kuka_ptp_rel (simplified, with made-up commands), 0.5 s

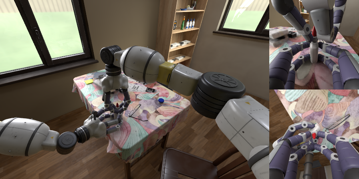R joints 93 -14 -86 51 -86 99 -49, 701 203 123, -10 -4 -99, 42 -91 0, 22, tips 29 -23 234, 29 24 233, -29 9 229, -29 -10 229. L joints 82 60 -121 127 -38 -44 -155, 718 217 45, 84 -50 -21, -52 -86 0, 25, tips 29 25 233, 29 -26 234, -29 -25 233, -29 25 233. Torso joints 518. Camera 159 14 661, 81 12 -57, 15 -99 0

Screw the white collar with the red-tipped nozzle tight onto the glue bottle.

R: PTP_REL {A1 -0.40, A2 1.23, A3 0.54, A4 1.76, A5 1.09, A6 -4.67, A7 51.11}
R: GRIP(7.6)
L: PTP_REL {A1 -0.03, A2 0.04, A3 0.02, A4 -0.01, A5 -0.07, A6 0.04, A7 0.05}
L: GRIP(10.4)
